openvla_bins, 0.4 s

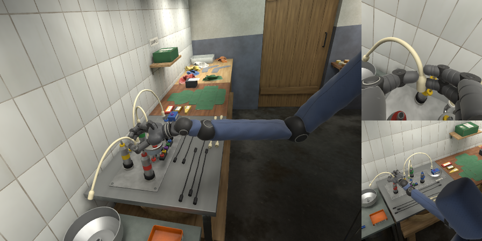R -231 91 905, -92 25 29, 2 -72 69, 9, tips 0 -17 158, 15 12 159, -15 17 161. Base. Camera 701, -12 -88 -47

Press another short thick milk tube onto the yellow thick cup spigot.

87 109 166 98 115 159 0 128 128 128 128 128 128 128 128 128 128 128 128
